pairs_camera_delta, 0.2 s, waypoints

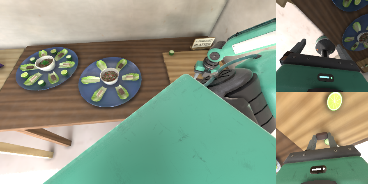R 358 -72 727, 0 52 85, 96 25 -15, 39. L -514 -36 366, 0 53 85, 76 -55 34, 110. Head -40 58. Camera 642, 0 -53 -85

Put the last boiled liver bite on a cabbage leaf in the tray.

R: position x=-1 y=-3 z=-5 rotation rx=-0.1 ry=+0.0 rz=+0.0 grip=-1 | L: position x=+0 y=+0 z=+0 rotation rx=+0.0 ry=+0.0 rz=+0.0
